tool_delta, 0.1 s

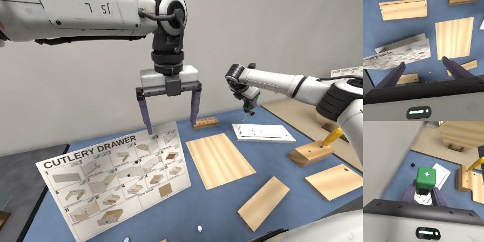R 376 346 571, 63 71 32, 46 -1 -89, 42. L -29 251 286, 0 100 0, 95 0 31, 128. Base. Camera 566, 0 64 77, 100 0 0

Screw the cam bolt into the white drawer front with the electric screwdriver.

R501501499500500500490 L500500500 B500500500
